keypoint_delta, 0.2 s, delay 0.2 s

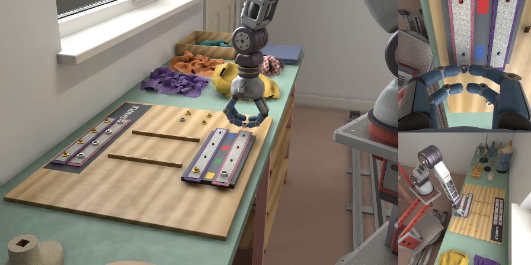R 138 532 1253, 0 100 0, -96 0 28, 14, tips 19 -16 130, 18 15 131, -18 11 129, -18 -11 129. Base. Camera 581, 0 41 91, 100 0 0

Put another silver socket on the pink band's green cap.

R475500409487500504514500496t500503499i500497499m500500500r500500500 B500500500
